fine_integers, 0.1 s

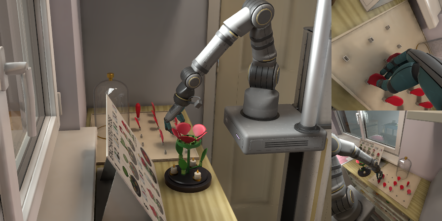R 387 50 64, -33 -17 -93, 94 0 -33, 11, tips 13 28 104, 18 51 106, 3 51 105. Base. Camera 626 1455 711, -13 -92 -37, -99 13 1
38714,5021,6351,-20713,-21380,5436,1082,1252,2754,10434,1755,5085,10556,341,5108,10519,0,0,0

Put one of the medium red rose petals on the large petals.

38539,4910,6021,-20723,-21370,5422,1120,1268,2786,10435,1751,5027,10556,343,5159,10522,-6,-7,-3
